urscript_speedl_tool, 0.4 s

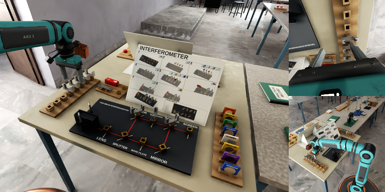R -334 446 711, 1 100 0, -95 0 32, 80. Base. Camera 580, 2 61 79, 100 -3 0

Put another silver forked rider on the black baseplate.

speedl(in_tool([-0.003, 0.072, 0.060, 0.01, 0.02, 0.12]), a=5)
rq_move(69)
set_base([0.000, 0.000, 0.000])
